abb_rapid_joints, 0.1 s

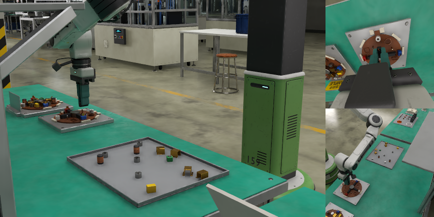R joints -5 63 112 90 -61 -71 86, 594 -306 70, 0 0 -100, 2 100 0, 11. Torso joints 602. Base. Camera 1264 1003 411, -60 -76 -25, -78 62 -1
MoveAbsJ [-5.0,63.0,112.2,90.2,-61.2,-70.5,85.8], vmax, fine, tool0;
g_MoveTo 10.7;
Set_torso [601.5];
Set_base [0.0,0.0,0.0];

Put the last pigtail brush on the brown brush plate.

MoveAbsJ [-5.1,62.5,112.4,89.5,-60.8,-69.9,86.0], vmax, fine, tool0;
g_MoveTo 0.0;
Set_base [0.1,-0.1,0.0];
